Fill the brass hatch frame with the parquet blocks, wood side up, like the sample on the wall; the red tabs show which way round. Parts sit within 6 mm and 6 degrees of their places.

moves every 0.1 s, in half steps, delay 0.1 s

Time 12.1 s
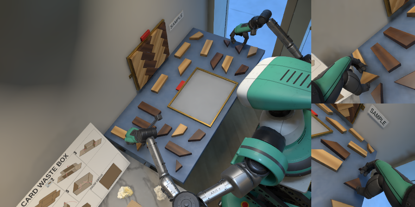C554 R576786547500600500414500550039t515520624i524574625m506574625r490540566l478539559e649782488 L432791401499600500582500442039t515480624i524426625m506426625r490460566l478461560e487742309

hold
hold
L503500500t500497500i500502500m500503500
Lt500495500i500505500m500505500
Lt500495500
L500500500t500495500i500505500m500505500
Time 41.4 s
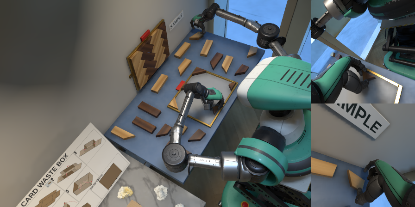C554 R522786583501600501440500580034t516514610i515582617m506544575r490540566l479539560e599740506 L528790441500600500406500466021t515470623i524433626m506437625r490457556l478458551e479746357

Rt500500498i500502501 L507502496
Rt499500501i500499498 L507500496
Rt500503501i501492493m500500498r500500498l500500498 L504500496
Rt500507500i501490495m500500497r500500497l500500497 L503498497
Rt500499499i500501499m500500501r500500501l500500501
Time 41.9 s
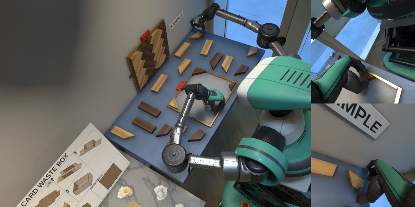C554 R522786583501600501440500580028t516517609i516576609m506544573r490540565l479539559e599740506 L529790440500600500406500466021t515470623i524433626m506437625r490457556l478458551e479746356

Rt500498498i500504499l500500502
Rr500500502l500500502 Lt498494499i498508498m501500500
hold
hold
L501500499t500493499
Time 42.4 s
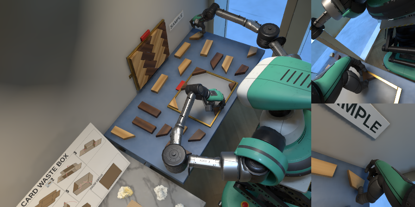C554 R522786583501600501440500580029t516516607i516578607m506544574r491540566l479539560e599740506 L529790440500600500406500466021t514471624i524433626m506437625r490457556l478458551e479746356

R501508499
R501518499
R500528500499500499500 Lt501493498i498509497
R500534500
R500532500
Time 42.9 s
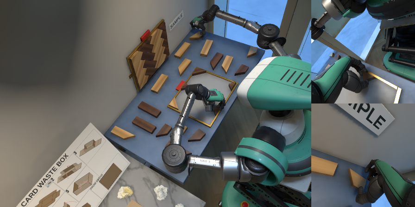C554 R522790583501600500440500580029t516516607i516578607m506544574r491540566l479539560e599742506 L529790440500600500406500466021t514471624i525433626m506437625r490457556l478458551e479746356

R503526500
R501516499
R501512499
hold
hold
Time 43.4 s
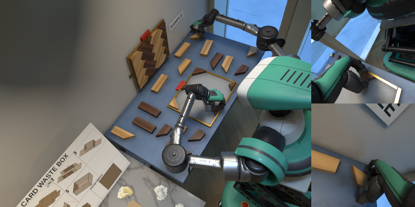C554 R522796583502600500440501580029t516516607i516578607m506544574r491540566l479539560e599745506 L529790440500600500406500466021t514471624i525434625m506437625r490457556l478458551e479746356

R500498500
hold
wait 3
L501498499
hold
Lt502492498i497510498
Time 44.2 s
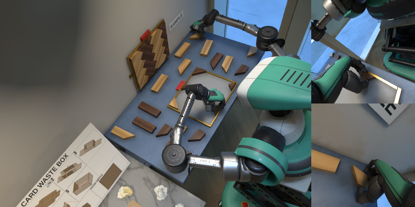C554 R522797583501600500440501580029t516516607i516578607m506544574r491540566l479539560e598745506 L529790440500600500406500466021t514471624i525434625m506437625r490457556l478458551e479746356

Lt502490497m501500499
Lt502492498
Rt501505500i500495500 Lt501496499i498505498m501500500
R500500500 L503500500t500500501i500501499m500500501
L504500499t500501500i500499499m500499500
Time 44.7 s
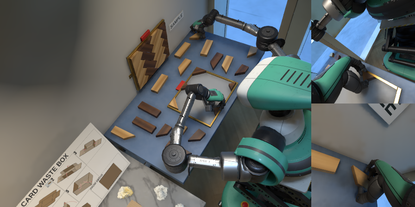C554 R522797583501600500440501580026t516518607i516576607m506544574r491540566l479539560e598745506 L529790440500600500406500466021t514471624i525433626m506437624r490457556l478458551e479746356

R501500499t500503499i500495500 L504500496t500501500i500499500m500498500
Rt500503499i501495499m500500499r500500499l500500499 L504500496t500501499i500498500m500497500
Rt500509497i502489496m500500497r500500497l500500497 L504500496t500502499i500498500m500496500
Rt501515495i503485493 L504494496t500508500i499492500m500488501r500502502l500501501
Ri502486494m500500497r500500497l501500497 L503482497t501513500i499491500m501483501r500501504l501502505e499486499
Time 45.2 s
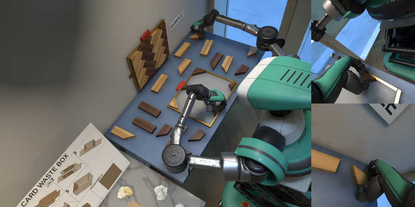C554 R522797583501600500440501580022t516521606i517572607m506544573r491540564l479539558e599745506 L530790439500600500406500466028t514475624i525430625m505434624r490457556l478459551e479746356

R500494500t502517495i503484494m500500497r500500497l501501498 L496472499500494500500r500503505l500501504e499480493
R500486500m500500497l501501498 L484468496500482500500t501505500m501495500r500501506l500501503e497482477
R500472500m500500497r500500497l500500498 L470470493500466500500m500501500l500500502e495482456
R501462499m500500497l500500498 L456480488500450500500r500499503e497482438
R498458487500506500500m500500497r499500497l500500498 L449488483500438500500r500500502l501500502e499480426
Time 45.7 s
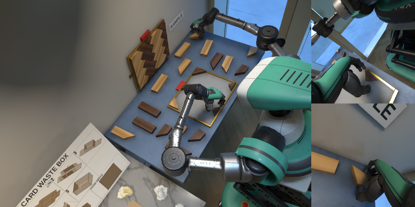C554 R522793583501600500440501580022t517521607i518572608m506544568r491540560l479540554e599744506 L526784438500600500414500450049t515486624i524422625m506421625r490460563l478460556e479742351

R494462466501518501500 L445494482500430500500r500500502e502480421
R492474442501534499500m500500497r500501498l500501498 L445498479500426500500l500500502e506484422
R487480420500550500500 L446498478500424500500r500500501l500500502e511482426
R482484398500562500500 L447498476500424500500e514482438
R482494384499568499500m500501499r499501499l500501499 L450500474500426500500e515482448
